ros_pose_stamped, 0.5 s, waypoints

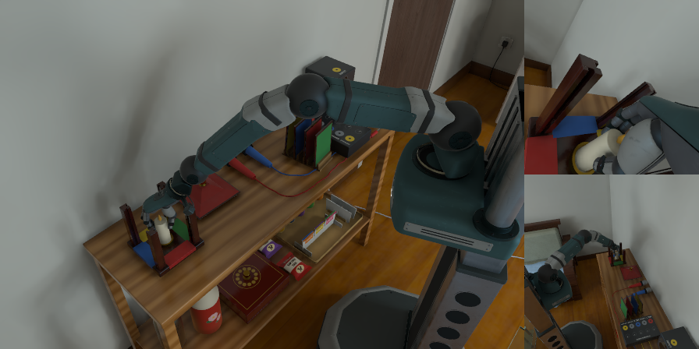R 746 239 93, 2 -1 -100, 95 33 2, 27, tips 14 24 124, 25 66 125, 7 67 125. Camera 179 909 1052, 26 -69 -68, -94 -35 -1
pose: {position: {x: 0.7464, y: 0.2393, z: 0.0931}, orientation: {x: 0.581, y: 0.814, z: 0.004, w: 0.010}}
gripper: {position: 0.0272}
thumb: {thumb_x: 0.0141, thumb_y: 0.0244, thumb_z: 0.1240}
index: {index_x: 0.0249, index_y: 0.0663, index_z: 0.1252}
middle: {middle_x: 0.0075, middle_y: 0.0669, middle_z: 0.1251}

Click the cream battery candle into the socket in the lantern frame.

pose: {position: {x: 0.7455, y: 0.2398, z: 0.0926}, orientation: {x: 0.580, y: 0.814, z: 0.004, w: 0.011}}
gripper: {position: 0.0485}
thumb: {thumb_x: 0.0149, thumb_y: 0.0144, thumb_z: 0.1242}
index: {index_x: 0.0245, index_y: 0.0785, index_z: 0.1255}
middle: {middle_x: 0.0076, middle_y: 0.0793, middle_z: 0.1254}
